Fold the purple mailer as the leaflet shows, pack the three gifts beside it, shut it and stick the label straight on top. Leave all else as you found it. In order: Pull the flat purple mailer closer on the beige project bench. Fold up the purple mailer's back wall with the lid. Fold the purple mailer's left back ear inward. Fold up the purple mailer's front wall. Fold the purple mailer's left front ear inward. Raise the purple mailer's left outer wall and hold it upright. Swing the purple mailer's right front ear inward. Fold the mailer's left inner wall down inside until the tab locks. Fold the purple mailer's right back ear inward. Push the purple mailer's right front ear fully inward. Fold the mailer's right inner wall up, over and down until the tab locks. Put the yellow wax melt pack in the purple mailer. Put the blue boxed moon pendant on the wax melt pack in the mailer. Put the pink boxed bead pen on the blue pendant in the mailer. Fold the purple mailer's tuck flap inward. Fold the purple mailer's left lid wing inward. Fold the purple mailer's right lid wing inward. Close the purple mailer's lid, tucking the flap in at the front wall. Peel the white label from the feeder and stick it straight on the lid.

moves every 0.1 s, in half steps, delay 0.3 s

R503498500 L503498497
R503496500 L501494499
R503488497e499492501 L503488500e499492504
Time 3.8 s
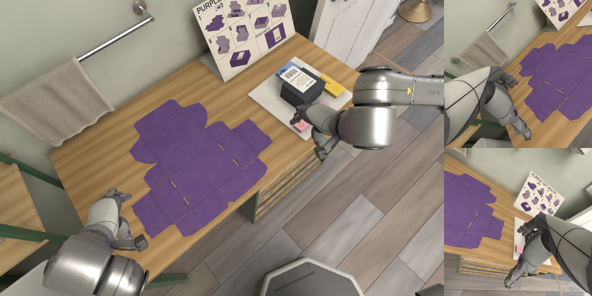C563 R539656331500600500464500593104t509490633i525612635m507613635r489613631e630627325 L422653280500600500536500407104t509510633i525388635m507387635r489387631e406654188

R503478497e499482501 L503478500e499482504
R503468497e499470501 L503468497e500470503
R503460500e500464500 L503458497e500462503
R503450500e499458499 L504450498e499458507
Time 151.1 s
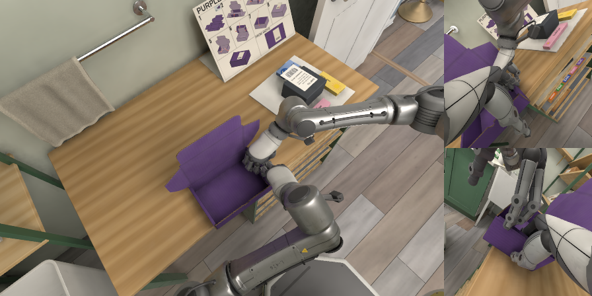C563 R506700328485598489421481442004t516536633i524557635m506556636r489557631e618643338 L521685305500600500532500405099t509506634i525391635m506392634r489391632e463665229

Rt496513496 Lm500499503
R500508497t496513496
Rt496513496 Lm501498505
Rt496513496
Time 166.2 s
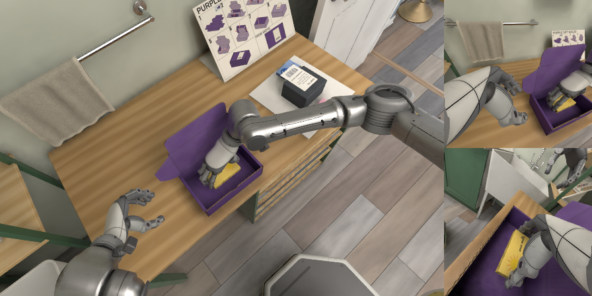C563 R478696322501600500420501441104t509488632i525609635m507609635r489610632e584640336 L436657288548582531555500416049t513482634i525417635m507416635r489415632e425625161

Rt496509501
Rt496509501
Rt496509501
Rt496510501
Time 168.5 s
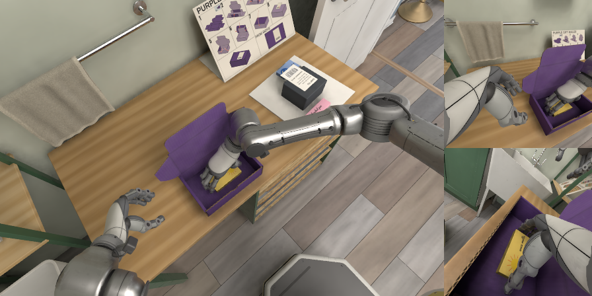C563 R479703323500600500419500441104t508482629i525618631m507618633r489618628e584642335 L435657288548582531555500416049t513482634i525417635m507416635r489415632e425625161

R503458500t500501500
R503420500
R504398501
R512400505500504500500t500501501i500498501m500497501r500499501
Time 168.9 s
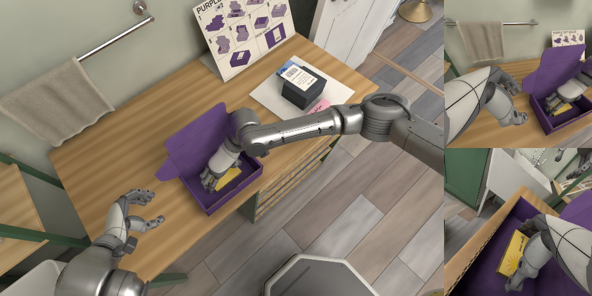C563 R479700323500600500420500441104t508484630i525618632m507618633r489618628e584641335 L435657288548582531555500416049t513482634i525417635m507416635r489415632e425625161

R542420528497514500500t501505503i500495503m500494503r500496503
R576446553497526500500t501508504i500492504m500491503r500492503e584470530
R603470572499534499500t501510503i500489503m500490502r500490502
R613482578500536500500t502511501i500488501m500489500r500489500
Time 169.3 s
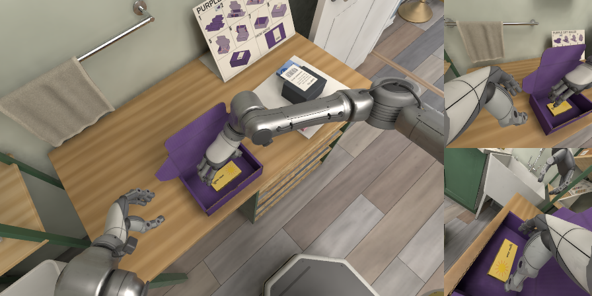C563 R484679326500600500416500446104t508487632i525616634m507614635r489616630e589632340 L435657288548582531555500416049t513482634i525417635m507416635r489415632e425625161

R614488579500538500500t502510501i500489500m500489500r500489500
R613488578499538499500t501505500i500491500m500490500r500490500
R607488581499538499500t498484494i500497500m500496500r500495500
R602490587500538500500t498484496i500497500m500497500r500497500
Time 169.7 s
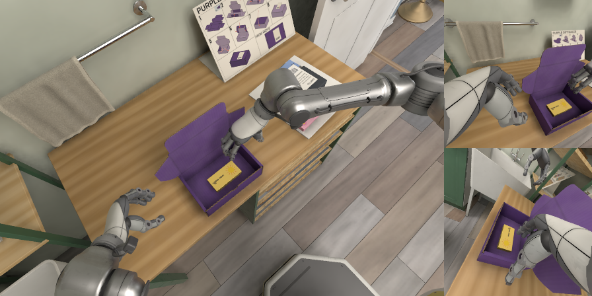C563 R503676340499600500406499467087t510499635i525601636m507602635r489603631e614628344 L436657288548582531555500416049t513482634i525417635m507416635r489415632e425625161

R590492600501540499500t499492499
R575494611501540499500t501505502
R557496622499540499500t501510502r500499500
R546496628500538500500t502511501
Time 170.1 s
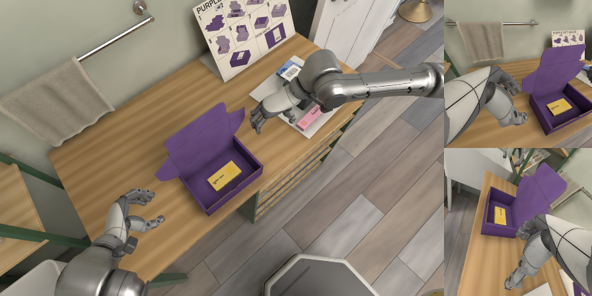C563 R524674358499600500400499494094t508486632i525596636m507596636r489597631e635624342 L436657288548582531555500416049t513482634i525417635m507416635r489415632e425625161

R542498630501538499500t502510501e493488505
R540498628501538499500t502510500
R540496628503540500500t500503501i500497500m500499500
R537496628503540500500t500499500i500500499m500500499
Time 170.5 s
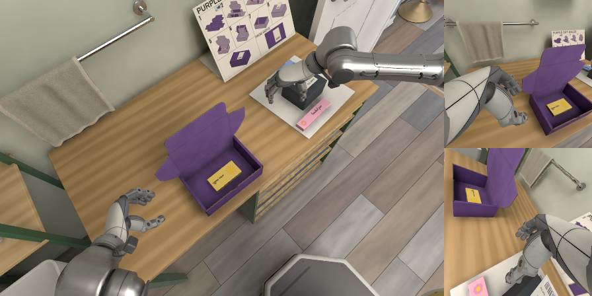C563 R535673384500600499402500522080t510499634i525596636m507596636r489597631e639621341 L436657288548582531555500416049t513482634i525417635m507416635r489415632e425625161

R537498628503538500500t500500499i500501500
R537498628503538500500t500501499m500501500
R537500628503538500500t500503499
R534504620504536498500t500503500i500497500m500499500
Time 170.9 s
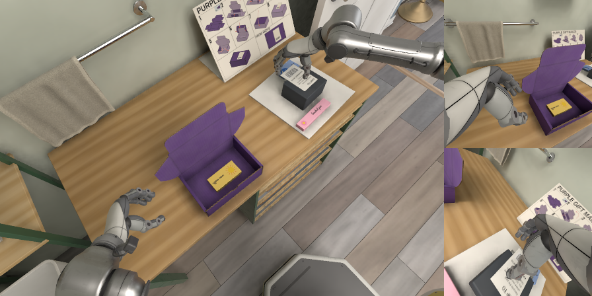C563 R544673412500600499412500548077t511503634i525595635m507596635r489597631e633620343 L436657288548582531555500416049t513482634i525417635m507416635r489415632e425625161

R523528591503528497500t500502500i500499500m500499500
R510552558503518497500
R500542527i500501500
R497516506
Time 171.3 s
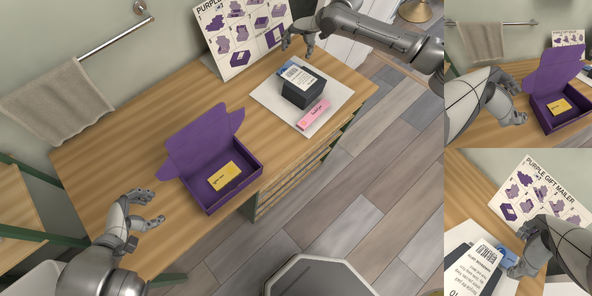C563 R551675436500600498427501568073t511506634i525595636m507596635r489597631e618620346 L436657288548582531555500416049t513482634i525417635m507416635r489415632e425625161

hold
hold
hold
hold
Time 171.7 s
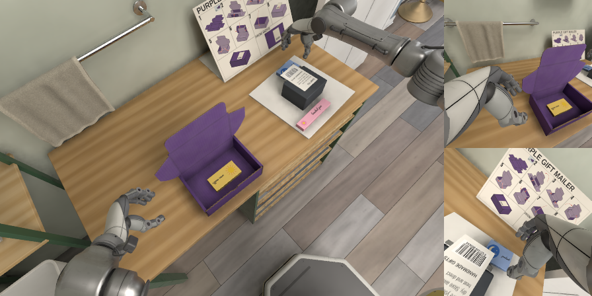C563 R551681440500600499429501571073t511506634i525596636m507596635r489597631e612622346 L436657288548582531555500416049t513482634i525417635m507416635r489415632e425625161

R498500496
R497498494
hold
hold
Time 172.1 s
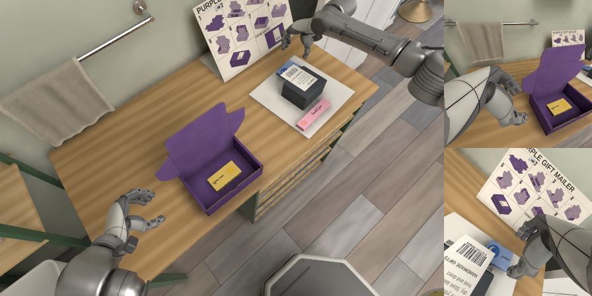C563 R551681439500600500429501571073t511506634i525596636m507596635r489597631e612622346 L436657288548582531555500416049t513482634i525417635m507416635r489415632e425625161

R501498496
hold
R501506496
R500536497
R500568497
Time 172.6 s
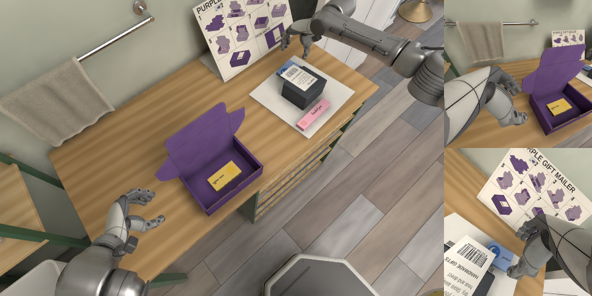C563 R550681439500600500429501570073t511506634i525596636m507596635r489597631e612622346 L436657288548582531555500416049t513482634i525417635m507416635r489415632e425625161

R498578496500498500500
R500570497
R501552496
R501538493
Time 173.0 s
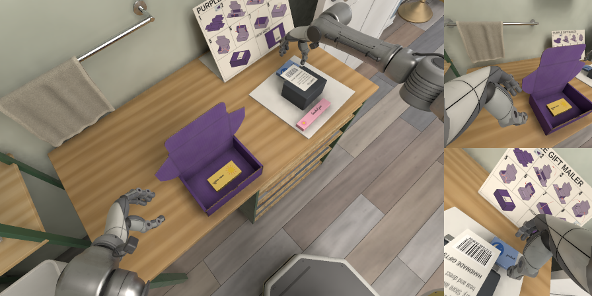C563 R550693439500600499429501570073t511506634i525596636m507596635r489597631e606627344 L436657288548582531555500416049t513482634i525417635m507416635r489415632e425625161

R503518494
hold
hold
Rt500503500i500499500m500498500r500498500
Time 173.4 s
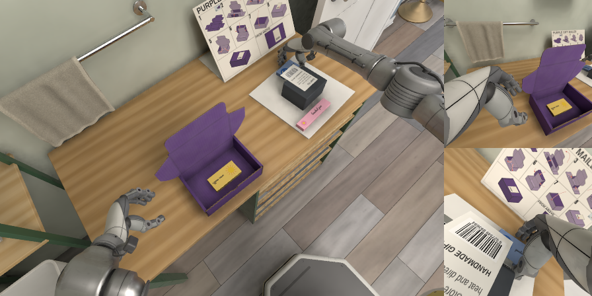C563 R550702440500600500428500570073t511506634i525596636m507596635r489597631e596629343 L436657288548582531555500416049t513482634i525417635m507416635r489415632e425625161

Rt501506500i500496500m500495500r500495500
Rm500495500r500495500
Rt501505500i500496500m500495500r500495500
Rt501505500i500496500m500495500r500495500
Ri500495500m500495500r500495500
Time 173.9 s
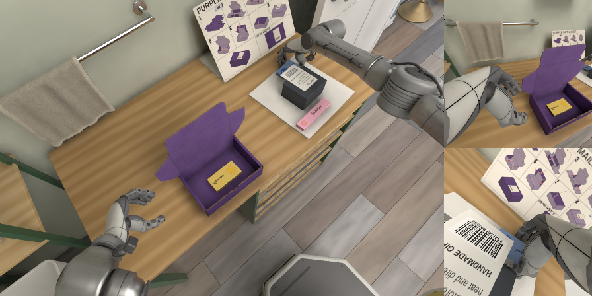C563 R550702440500600500428501570066t512510634i525593636m507592635r489593631e595629343 L436657288548582531555500416049t513482634i525417635m507416635r489415632e425625161

Rt501504501i500495500m499500500r500495500
Rt501504501i500495500m500501500r500495500
Rt500500501i500499500m500499500r499500500
Rt500505499i499496499m500498499r500499500
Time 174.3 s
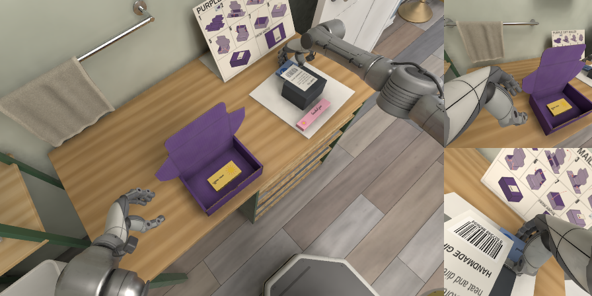C563 R550702440500600500428500570058t513515634i525588636m507589636r489588631e595629343 L436657288548582531555500416049t513482634i525417635m507416635r489415632e425625161

Rt501511498i499493499m500496499
Rt501515498i499491499m500495499r500498500
R503492494t500513498r500497500
R500472497t500513498i500489499m500495500
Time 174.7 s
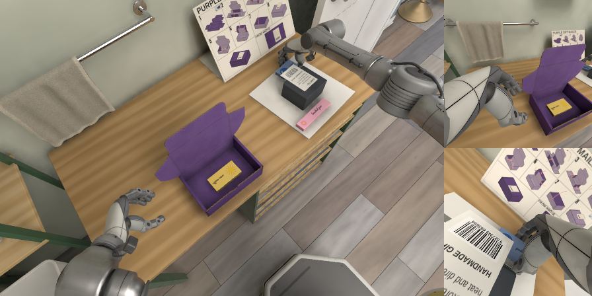C563 R550702440501600500428501570056t513516634i525588635m506589635r488587631e595629343 L436657288548582531555500416049t513482634i525417635m507416635r489415632e425625161

R496450502t500513498i500490499
R498434509t500514498m500496500
R495426509t501515498
R494416503t501515498e509476505
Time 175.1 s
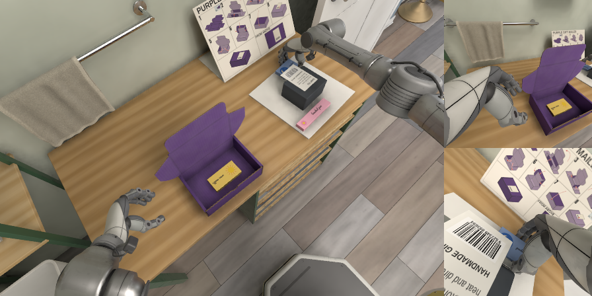C563 R550699440501600500428501570053t513517634i525586635m506587635r489587632e596627343 L436657288548582531555500416049t513482634i525417635m507416635r489415632e425625161

R501416496t501515498e537492507
R507444493t500515498
R505476494t500515498
Rt500515498
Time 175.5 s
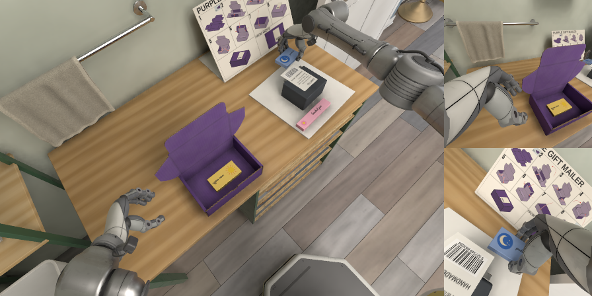C563 R548684443501600500428501570053t513517634i525586635m506587635r489586632e599622345 L435657288548582531555500416049t513482634i525417635m507416635r489415632e425625161

Rt500515498
R500498494t500515498
Rt500515498
R504496493t500515498
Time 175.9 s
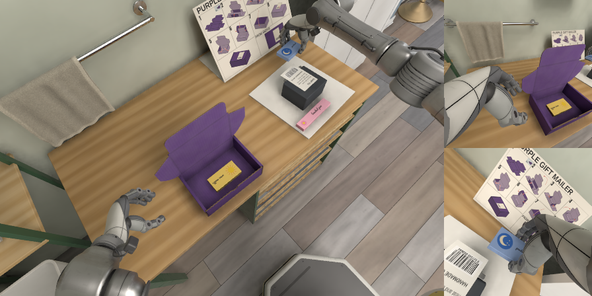C563 R549679443501600500428501570053t513517634i525586635m506587635r489586632e600622345 L436657288548582531555500416049t513482634i525417635m507416635r489415632e425625161

R505496491t500515498
Rt500515498
Rt500515498i499492499
Rt500515498
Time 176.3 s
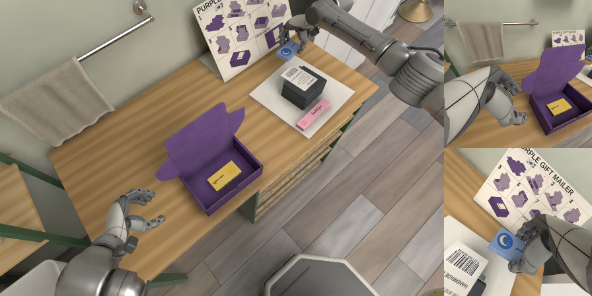C563 R549679443501600500429501570053t513517634i525586635m506587635r489586632e602622345 L436657288548582531555500416049t513482634i525417635m507416635r489415632e425625161

Rt500515498r500497499
R498490479t500514498m500497499
R492478452501502501500t500515498
R489472428501504501500t500515498
R484480402499504501500t500515498
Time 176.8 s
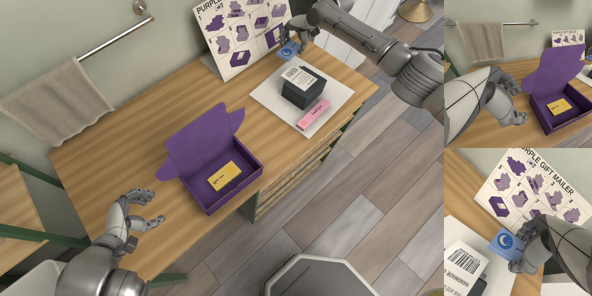C563 R549679442501600500429501570053t513517634i525586635m506587635r489586631e604623345 L436657288548582531555500416049t513482634i525417635m507416635r489415632e425625161

R474490377499506501500t500515498
R469498364497506500500t500515498r500498500
R468500360497506500500t500515498
R469500361497506500500t500515498
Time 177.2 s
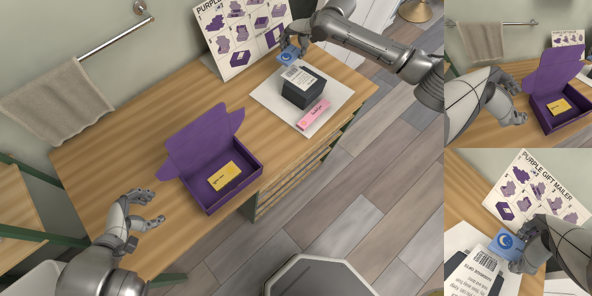C563 R546675426500600501430500572053t513517634i525586635m506587635r489586631e625630342 L436656288548582531555500416049t513482634i525417635m507416635r489415632e425625161

R471500360497506500500t500515498
R471500363497506500500t500515498
R469500361497506500500t500514498e501528487
R467500364497506500500t500514498
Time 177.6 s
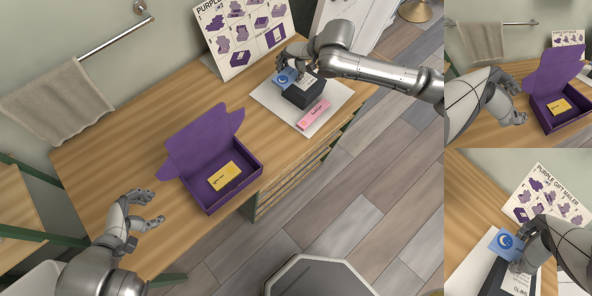C563 R539675398500600501434499575053t513517634i525586635m506587635r489586631e634638337 L436657288548582531555500416049t513482634i525417635m507416635r489415632e425625161

R464500367497506500500t500515498
R450500376499504499500t500515498
R437502388499502499500t500515498
R422504405499502499500t500514498
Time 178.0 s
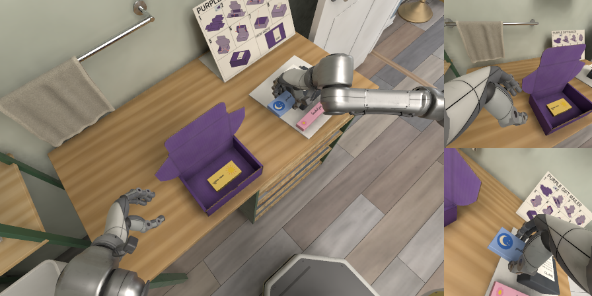C563 R532675371500600501438499578053t513517634i525586635m506587635r489586631e633644334 L436657288548582531555500416049t513482634i525417635m507416635r489415632e425625161

R413504418t500514498
R407502429t500514498e392518494
R406502434t500515498e393512490
R406502437t500515498e393508484
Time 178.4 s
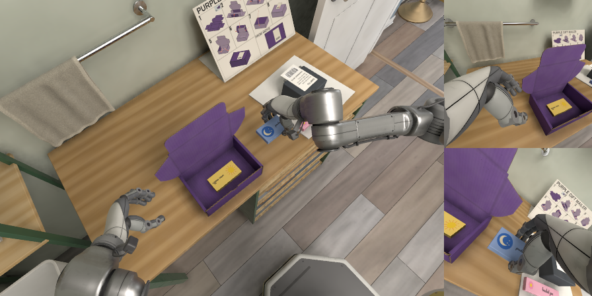C563 R518676350500600500440500580053t513517634i525586635m506587635r489586631e616652333 L436657288548582531555500416049t513482634i525417635m507416635r489415632e425625161

R406504437499502501500t500514498e394508477
R406504437t500514498e395504472
R411510441t500514498
R433534455t500514498
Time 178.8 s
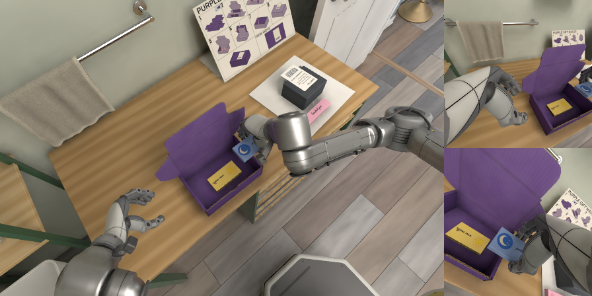C563 R498676336501600500440500580053t513517634i525586635m506587635r489586631e594654330 L435657288548582531555500416049t513482634i525417635m507416635r489415632e425625161

R462562471t500514498
R487576488t500514498
R500576497t500514498e510526483
R504562501t500514498
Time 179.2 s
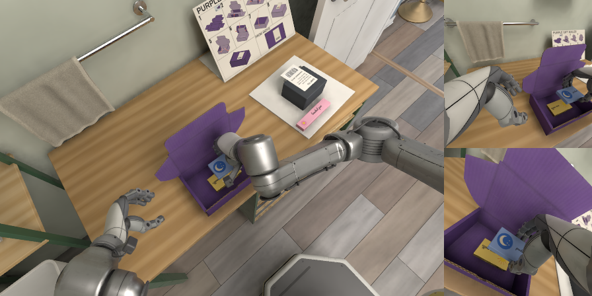C563 R481682326501600500441501581053t513517634i525586635m507587635r489586631e580657323 L435657288548582531555500416049t513482634i525417635m507416635r489415632e425625161

R504542501t500514498
R504522498t500514498
R503506500t500514498
Rt500514498i500492499
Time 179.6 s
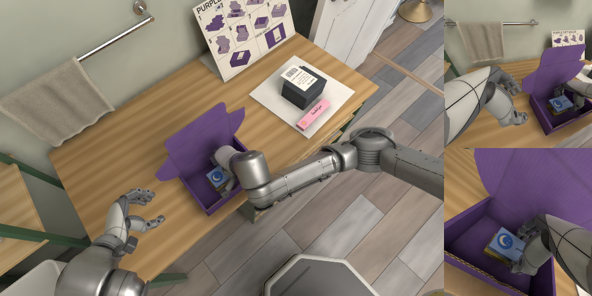C563 R480696325500600500441501580053t513517634i525586635m506587635r489586631e582661320 L436657288548582531555500416049t513482634i525417635m507416635r489415632e425625161

R503498500t500514498
Rt500514498
Rt500514498
R504498501t500514498
R504498504t500514498
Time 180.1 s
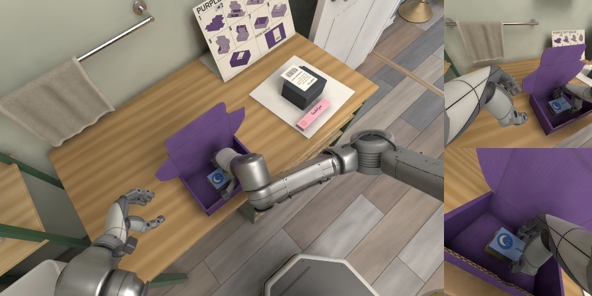C563 R480698325500600500441500580053t513516634i525586635m507587635r489586631e582662320 L435657288548582531555500416049t513482634i525417635m507416635r489415632e425625161

Rt500514498
Rt500514498
Rt500514498
Rt500514498
Rt500510499i500494500r500498500
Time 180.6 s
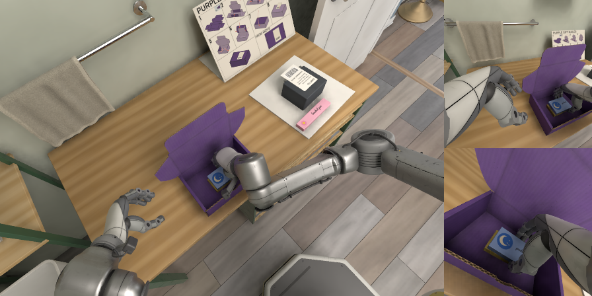C563 R480698325500600500441500580053t513516634i525586635m507587635r489586631e583662320 L435657288548582531555500416049t513482634i525417635m507416635r489415632e425625161

Rt500503500i500498500m500499500r500499500
Rt500499500i500501500m500501500r500501500
hold
Ri500501500m500501500r500502500
Rt500499500i500501500m500502500
Rt500497500i500504500m500504500r500504500
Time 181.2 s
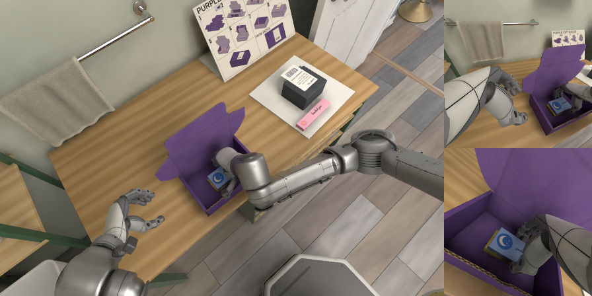C563 R480698325500600500441500580057t513515634i525587635m507588635r489587631e583662320 L435657288548582531555500416049t513482634i525417635m507416635r489415632e425625161

Rt499494500i500505500m500505500r500505500
Rt499495500
Rm500501500
R503490500
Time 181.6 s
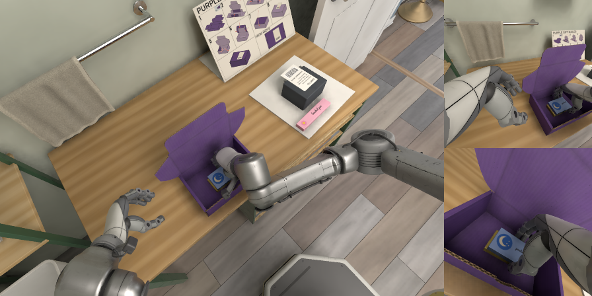C563 R480698325500600500441500580063t512512634i525591635m507591635r488591631e583662320 L435657288548582531555500416049t513482634i525417635m507416635r489415632e425625161

R503452500
R506414503t500502500i499498500m500498500r500498500
R523400513t501505500i499495500m500495500r500495500e497460533
R548412530r500495500
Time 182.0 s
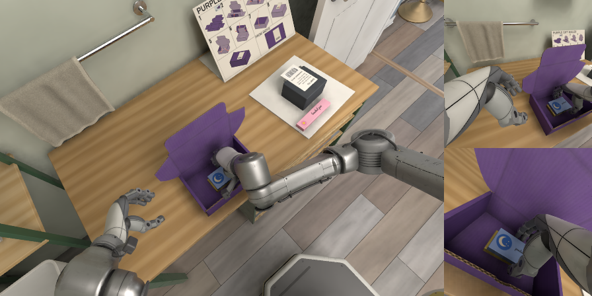C563 R480695325500600499441500580067t512509634i525593635m507592635r488593631e582661321 L435657288548582531555500416049t513482634i525417635m507416635r489415632e425625161

R582440556501498499500t501505500i500495500m500495500r500495500
R610470573t500502500i500499500m500500501
R624486580499496499500t500506500i500496500m500499500e628484535
R624488580t500501500i500499500m500499500e632476530
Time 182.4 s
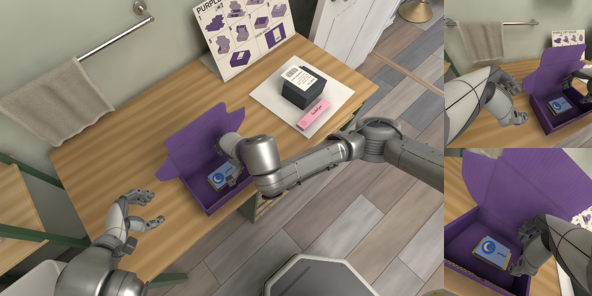C563 R489677331500600500440500580057t513514634i525588635m507587635r489588631e588654328 L435657288548582531555500416049t513482634i525417635m507416635r489415632e425625161

R624486580500496500500t500504500i500497500m500498500
R624488578t500499500i500501500
R625488576500496500500
R627492572499494499500i500501500
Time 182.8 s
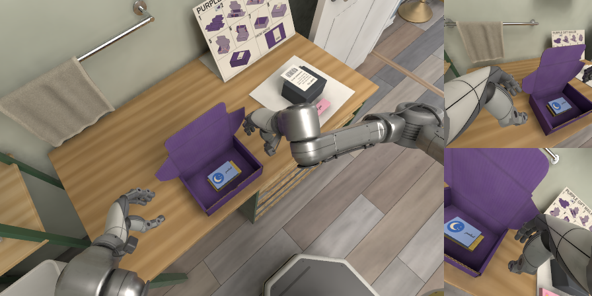C563 R514675348500600500438500578052t513517634i525585635m507586635r489586631e615651334 L436657288548582531555500416049t513482634i525417635m507416635r489415632e425625161

R629494569501494499500e631446487
R620504561501494499500
R589532548500494500500
R551552533
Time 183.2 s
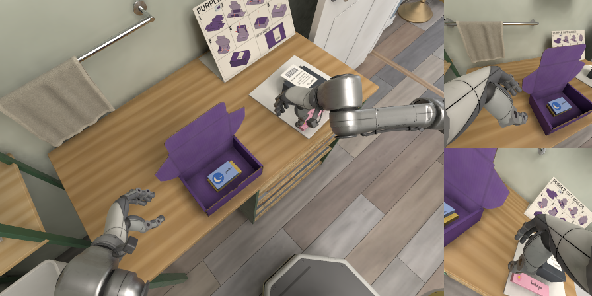C563 R540673363500600500435500576053t513516634i525586635m507585635r489586631e643642332 L436657288548582531555500416049t513482634i525417635m507416635r489415632e425625161

R522542517
hold
hold
hold
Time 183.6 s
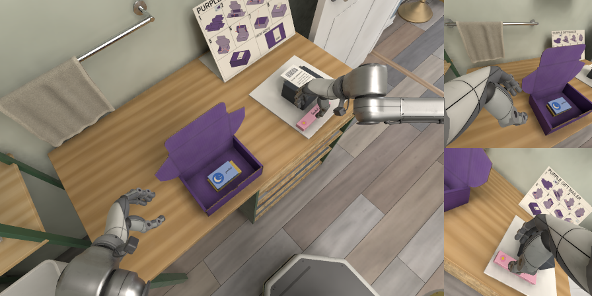C563 R553681370500600500433500574053t513516634i525586635m507585635r488586631e656640327 L436657288548582531555500416049t513482634i525417635m507416635r489415632e425625161

hold
hold
R499498499
hold
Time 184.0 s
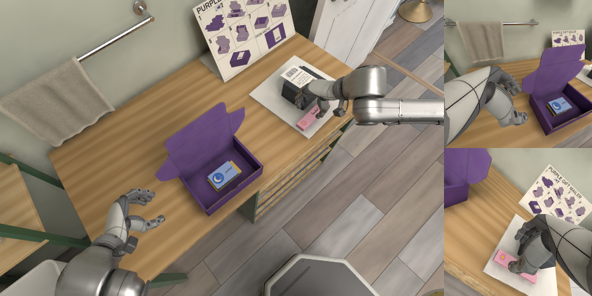C563 R553681370500600500433500574053t513516634i525586635m507585635r488586631e656640327 L436657288548582531555500416049t513482634i525417635m507416635r489415632e425625161

hold
R500504497
R500534497
R501566499
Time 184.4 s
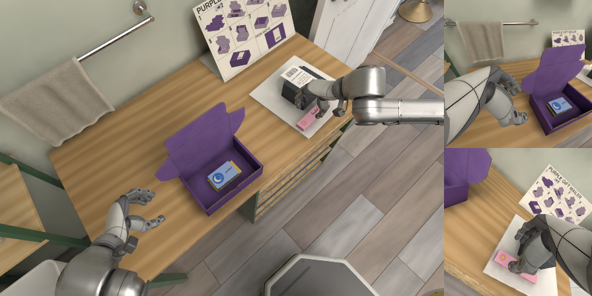C563 R553681370500600500433500574053t513516634i525586635m507585635r489586631e655640327 L436657288548582531555500416049t513482634i525417635m507416635r489415632e425625161

R501578499
R501572499
R501558499
R501542499
